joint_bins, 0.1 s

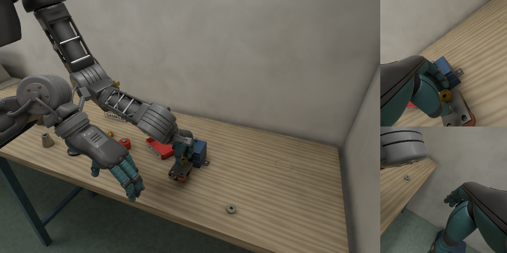R joints 9 5 -39 115 -14 -90 37, 459 -23 200, 0 0 -100, 100 0 0, 96, tips 15 -12 123, 21 106 124, 4 106 125, -13 107 122. L joints 17 2 -24 81 -27 -108 106, 506 220 80, 1 0 -100, 0 -100 0, 31, tips 16 -24 125, 24 -70 125, 7 -71 126, -11 -41 59. Torso joints 579. Base. Camera 763 -308 597, -34 76 -56, 92 40 -1

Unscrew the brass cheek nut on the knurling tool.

128 128 128 128 128 128 128 255 128 128 128 128 128 128 128 128 128 128 128 128 120 144 118 146 139 143 105 85 127 129 128 128 128 128 128 128 128 128 129 131 128 128 128 128
